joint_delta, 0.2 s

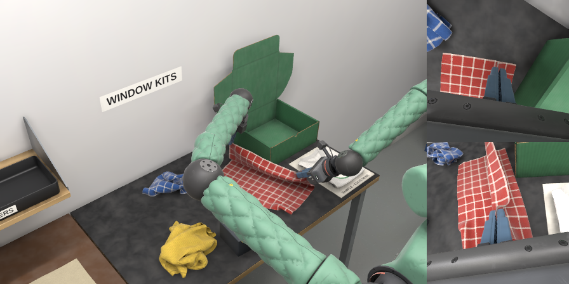R joints -53 130 48 143 35 -58 -81, 640 -153 100, 76 20 -61, 26 -97 0, 2. L joints 104 12 -103 72 94 -81 -106, 944 -74 116, 21 6 -98, 25 -97 0, 1. Torso joints 491. Base. Camera -201 910 1223, 63 -50 -59, -63 -78 -2

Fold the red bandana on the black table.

R469531513502477475534498 L494524492531491512507499
